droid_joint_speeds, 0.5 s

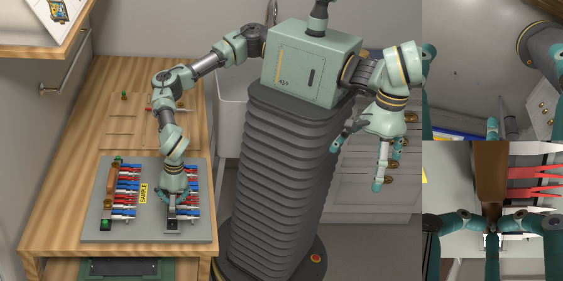R joints 71 25 -85 76 -137 99 102, 567 -146 854, 0 0 -100, -16 99 0, 16, tips 0 -16 132, 13 8 132, -14 8 132. L joints 132 46 -114 75 -112 131 -112, 511 368 1259, 0 0 -100, 0 -100 0, 142, tips 0 82 147, 71 -41 147, -71 -41 147. Torso joints 421. Base. Camera 1352 494 1818, -69 -45 -57, -59 81 7

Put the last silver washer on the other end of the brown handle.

[0.07, 0.02, 0.00, 0.07, 0.02, 0.07, 0.00, 0.88, 0.000, 0.000, 0.000, 0.000, 0.000, 0.000, 0.000, 0.000, 0.000, 0.00, 0.00, 0.00, 0.00, 0.00, 0.00, 0.00, 0.00, 0.000, 0.000, 0.000, 0.000, 0.000, 0.000, 0.000, 0.000, 0.000, 0.000, 0.000, 0.000, 0.000]
